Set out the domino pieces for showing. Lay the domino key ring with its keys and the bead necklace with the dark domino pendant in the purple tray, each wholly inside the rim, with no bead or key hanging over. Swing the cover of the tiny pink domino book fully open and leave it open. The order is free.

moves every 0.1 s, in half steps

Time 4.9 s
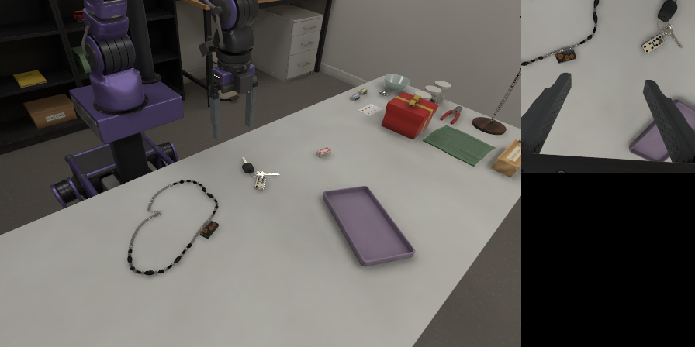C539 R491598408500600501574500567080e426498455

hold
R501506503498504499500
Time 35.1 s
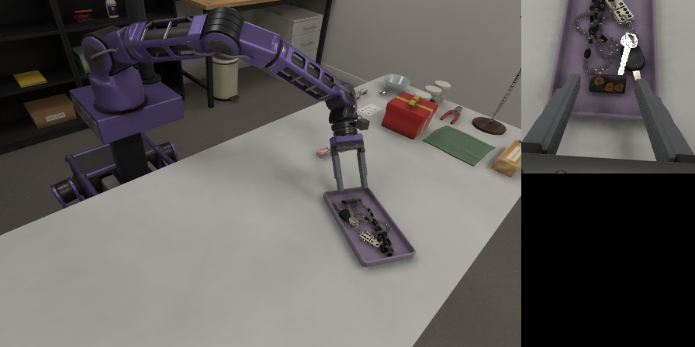C539 R571642415517574435403500475060e482556446

R486470589546488520503e479474471
R483492601557486524500
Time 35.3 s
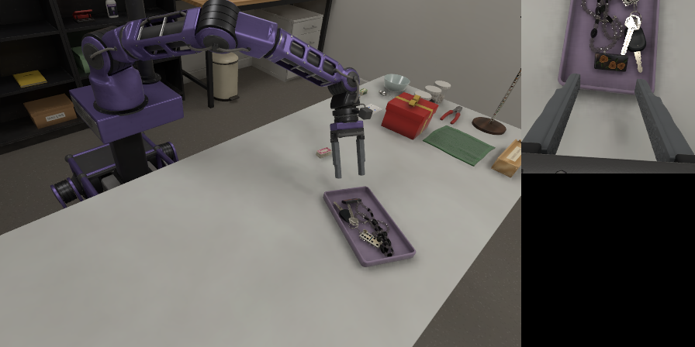C539 R570638425514585448405498470063e480553443

R483504607560482527500
R481510611562482528500
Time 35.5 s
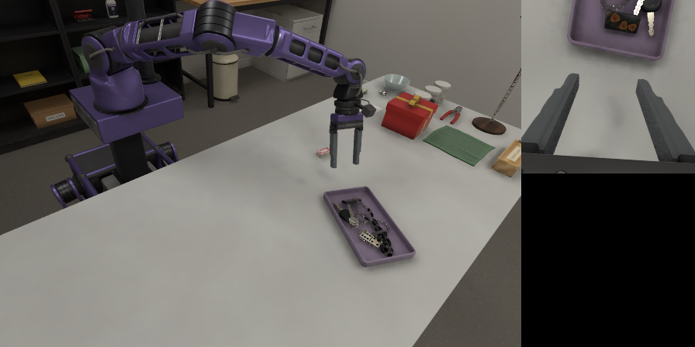C539 R568638436508595469407496463063e479554441

R481508611565484527503
R482508609563484526500
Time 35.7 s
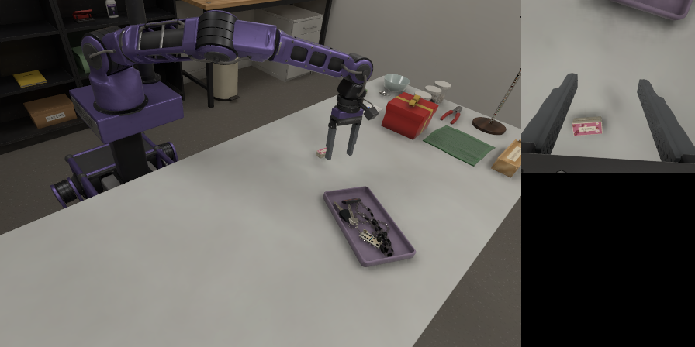C539 R566639448499600493410496457066e481559440

R482512604557484524500
R484522592544488519500
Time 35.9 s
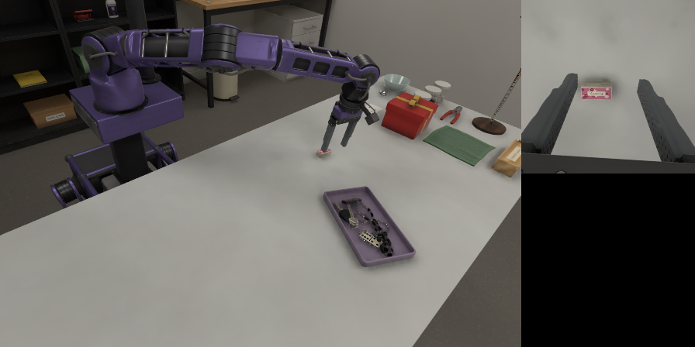C539 R564640460490599514413498451066e483566443

R486528570529492513500
R492526544
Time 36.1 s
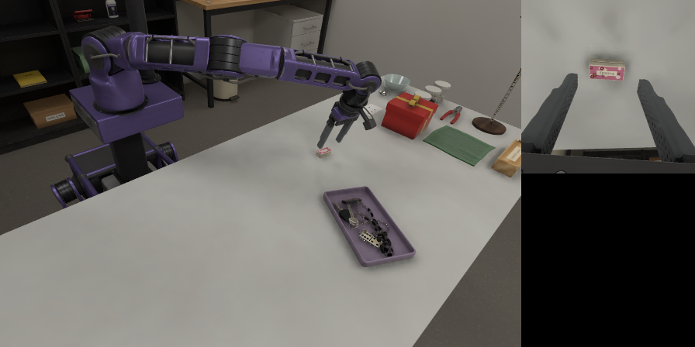C539 R562642468484596525415500448066e485571445

R497520520504500501500
R499510508
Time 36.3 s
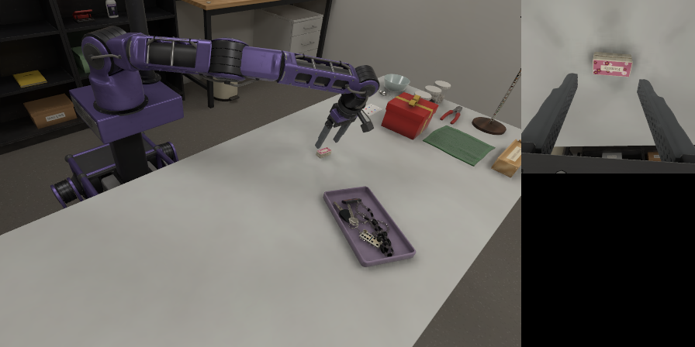C539 R562645470484595526415500447066e485572446

hold
hold
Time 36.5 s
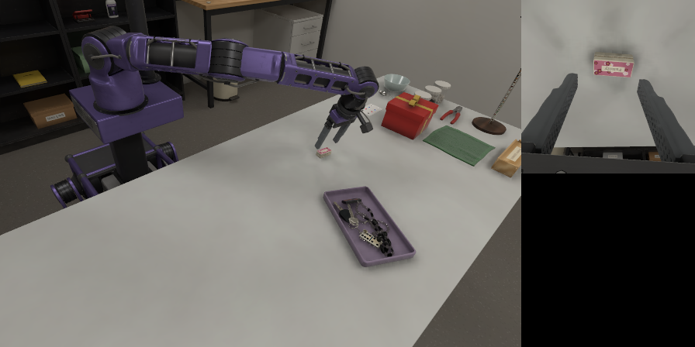C539 R562645471484595527415500448066e485573446

R496506499500498500500
R494512498
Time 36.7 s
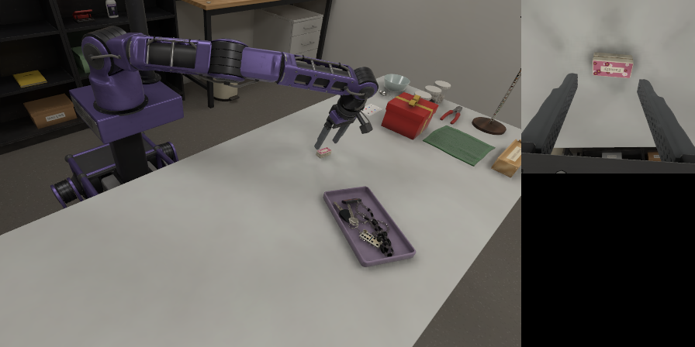C539 R562646470484595526415500447066e485573446

R493522497
R492528499500498500500
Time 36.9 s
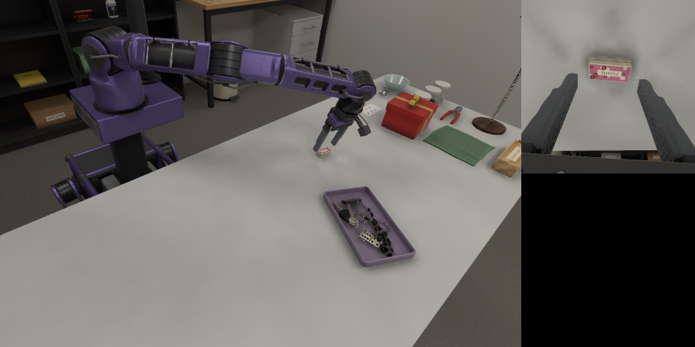C539 R561649470483595526415500447066e485573444

R496526499
R498518499e500514496
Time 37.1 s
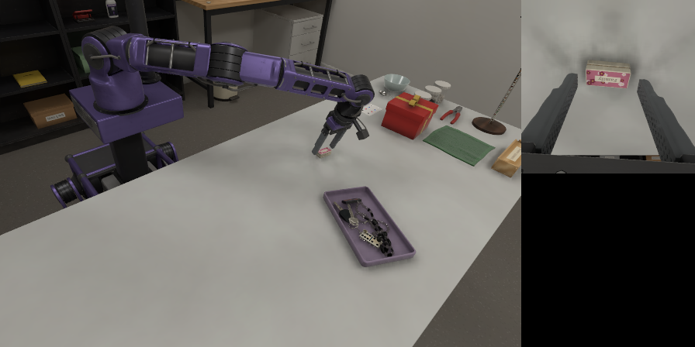C539 R560651470483595526416500446066e485574444

R500510500e501510498
Re499506497
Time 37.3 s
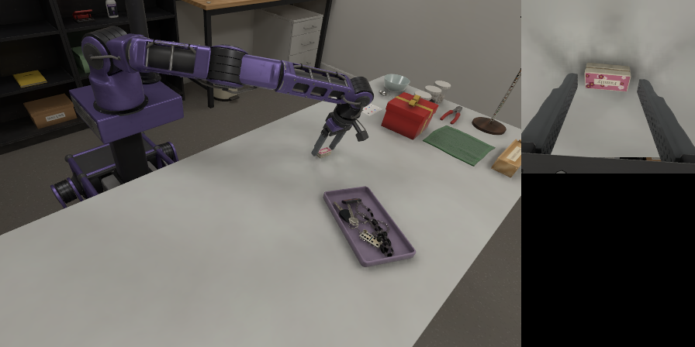C539 R560652470483595526416500446066e485575444

R500500500500500500493
hold
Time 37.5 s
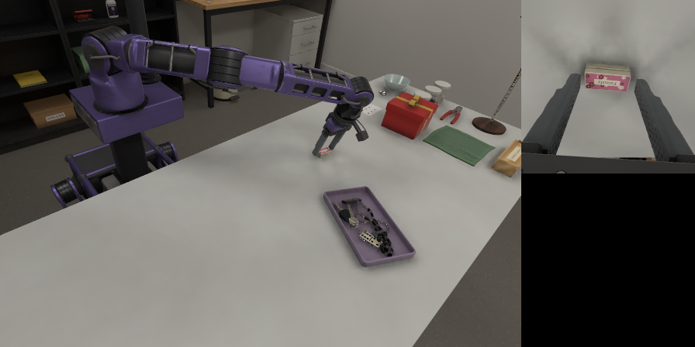C539 R560652470483595526416500446059e485576443

R500500500500500500493
hold
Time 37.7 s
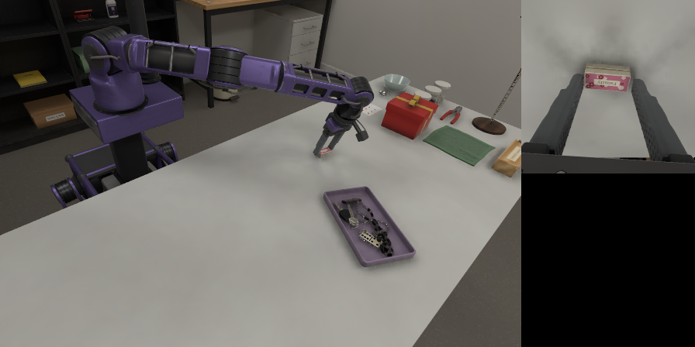C539 R560652470483595526416500446053e485576443

R500500500500500500493
hold
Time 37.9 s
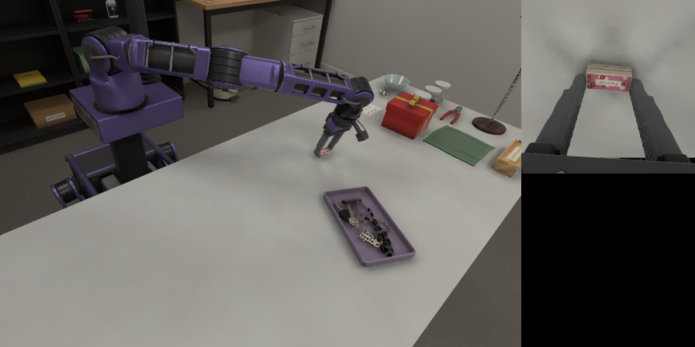C539 R560652470483595526416500446048e485576443

R500500500500500500493
hold
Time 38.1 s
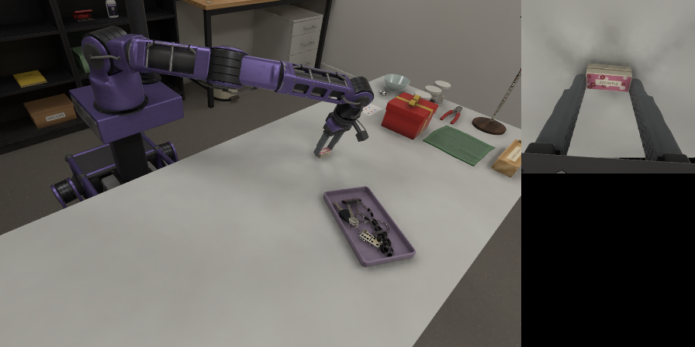C539 R560652470483595526416500446047e485576443

R500498500498500499493
R502498501493500495500
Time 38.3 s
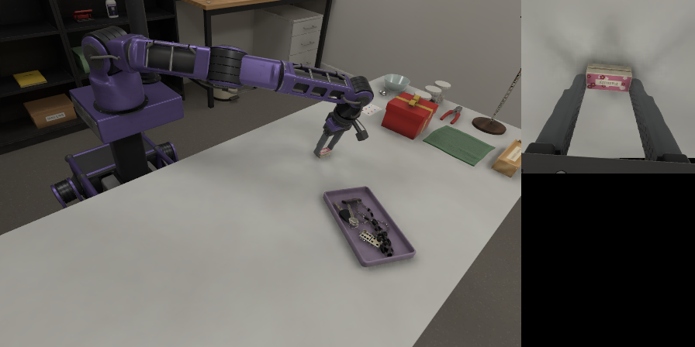C539 R560652470484595525416500446047e485576443

R502498501486500491500
R499498502478500485500
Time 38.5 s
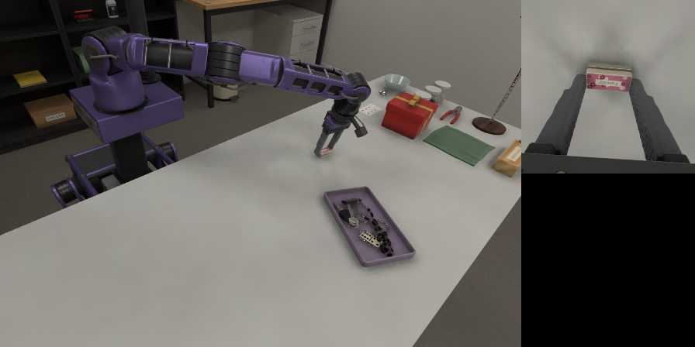C539 R560652470488597519416500446047e484573442

R497496501472500483500
R497496501469500480500
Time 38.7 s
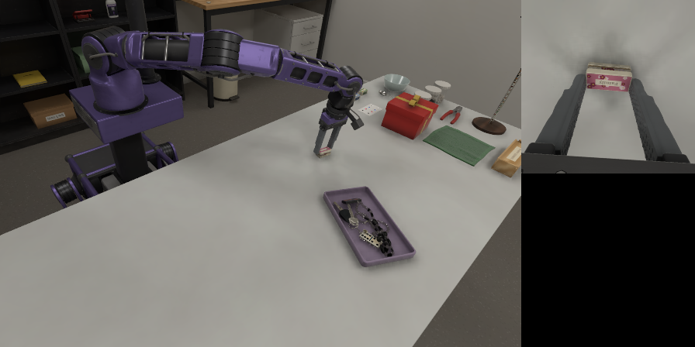C539 R560651470495600508416500446047e482566441

R499496502469500480500
R499496502469500480500
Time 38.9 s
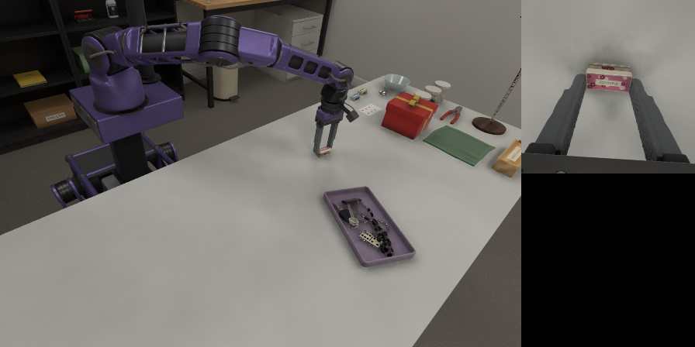C539 R560651471503600496416500446047e481560441

R501496503469500480500
R499496502469500480500
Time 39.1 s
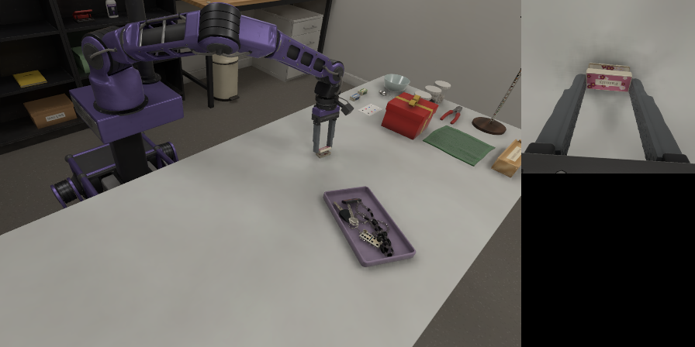C539 R560651471510598484416500446047e481554444

R499498504469500480500
R499498504469500480500
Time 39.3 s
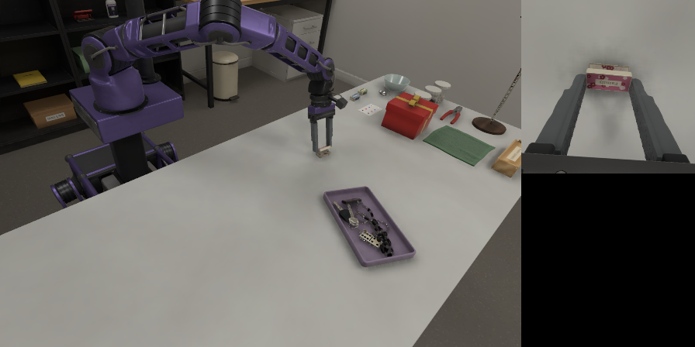C539 R560651471518595473416501446047e481550449

R499498502468500482500e504478546
R499498502468500482500
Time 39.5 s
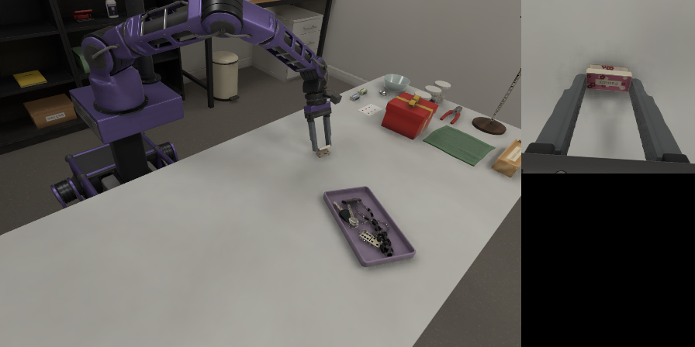C539 R560651471524589462416500446047e481547454

R499500504469500480500
R499498504467500479500
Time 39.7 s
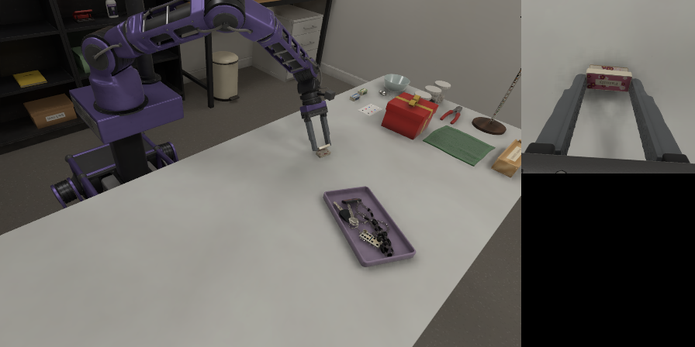C539 R560650472531582452416500446047e482546460

R497500501467502479500
R499498504469500480500
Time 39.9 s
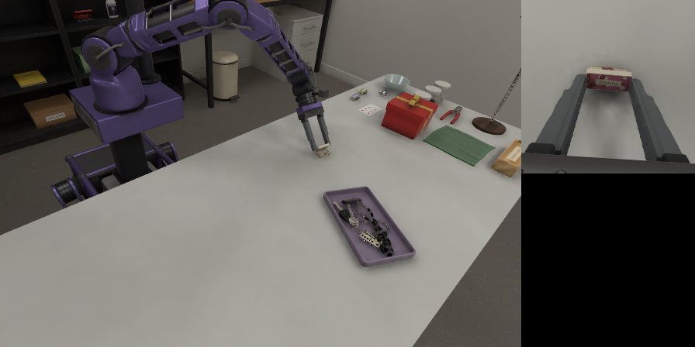C539 R559650472537573442416500446047e483546466

R499500504469500480500e513520550
R499500504469500480500
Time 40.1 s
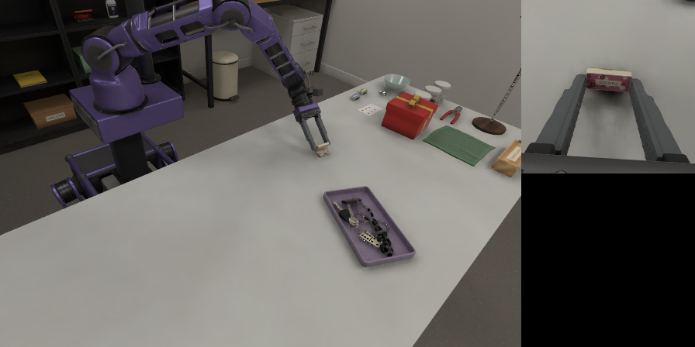C539 R559650472542563435416500446047e484548472

R497502503469500480500
R497500503467500479500
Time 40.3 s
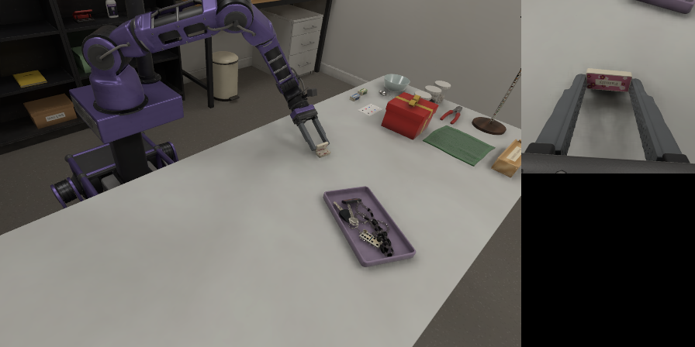C539 R559651472547551428416501446047e486551477

R499500502468502482500
R499500502476502484500
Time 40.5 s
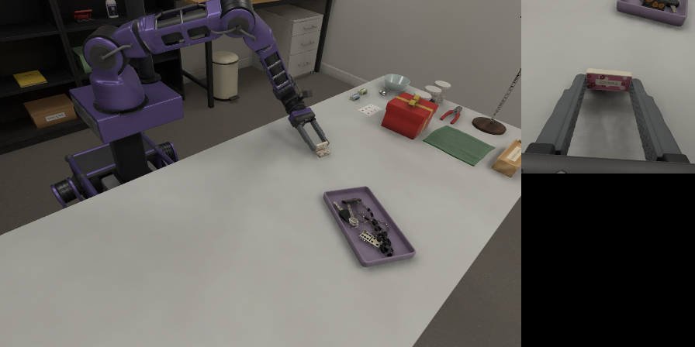C539 R559651473549540423416500446047e487555483

R499502502483500489500
R500500500489500494500
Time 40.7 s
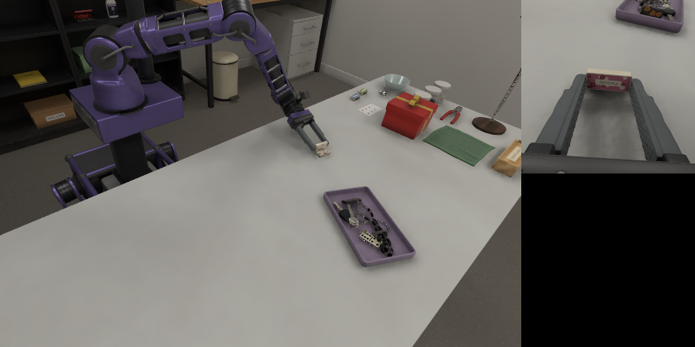C539 R559651473551533421416500446047e487559487

hold
hold
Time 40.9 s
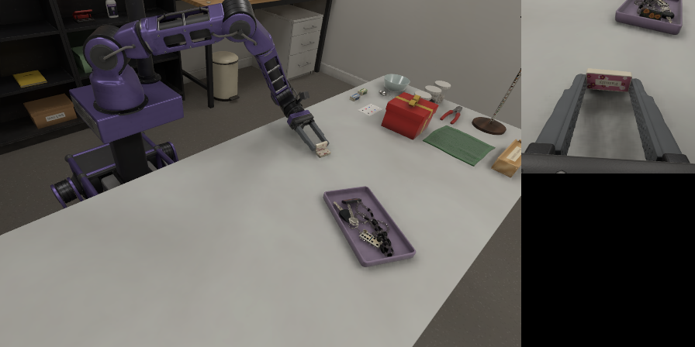C539 R559651473551532420416500446047e488559488

hold
R500500500500500500512
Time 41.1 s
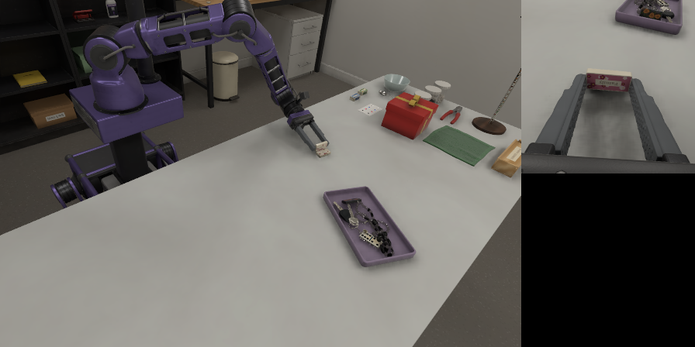C539 R559651473551533420416500446047e488559488

hold
hold
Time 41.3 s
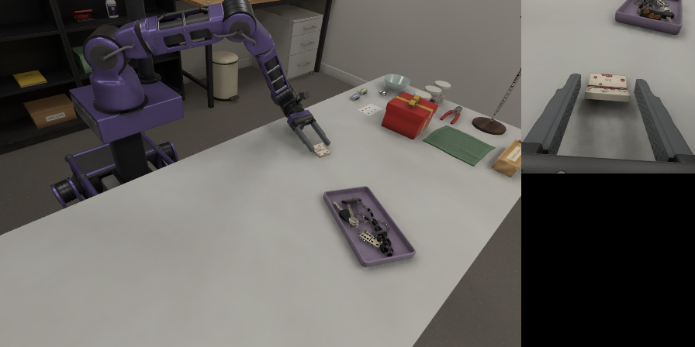C539 R559651473551532420416500446059e488559488

hold
hold
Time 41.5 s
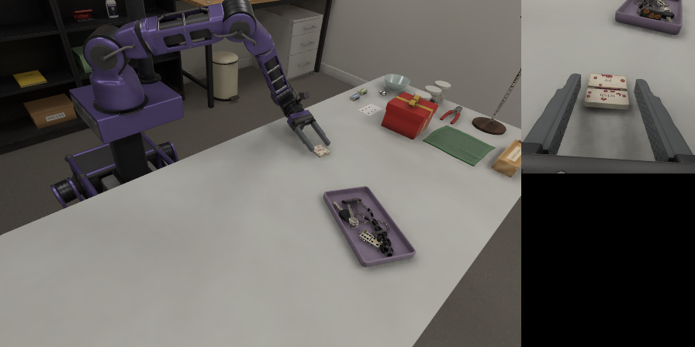C539 R559651473551532420416500446059e488559488

R500492500503500503500
R500480500509500505500
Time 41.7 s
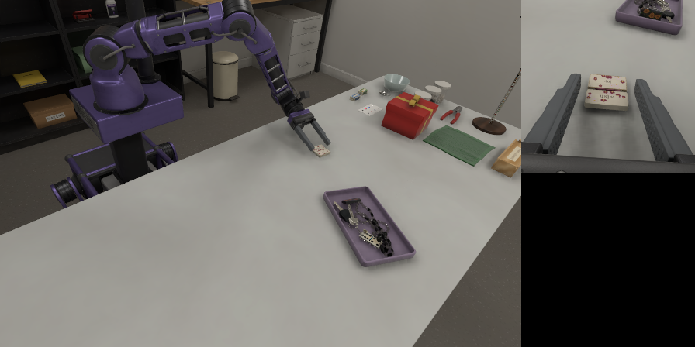C539 R559649473550534421416500446059e487558487

R498462499516500508500
R498448499520500514504e479430454
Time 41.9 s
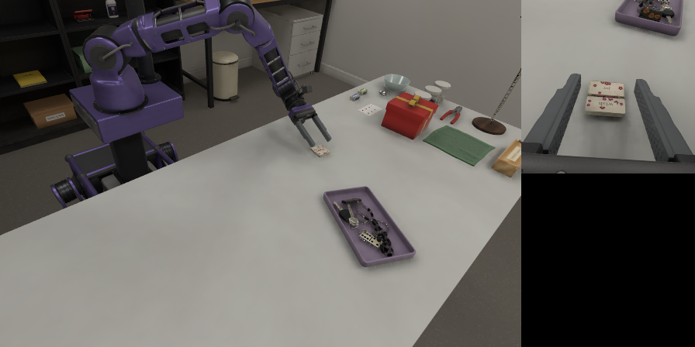C539 R559645473549542423416500446059e486553484

R490432498527500519500e467414440
R481426499533500521512e456406436
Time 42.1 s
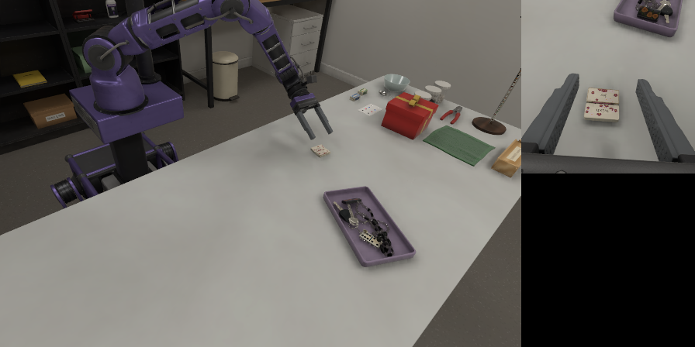C539 R557637473546553429416500446069e483544478

R468430501533500521500
R460442500529500520506
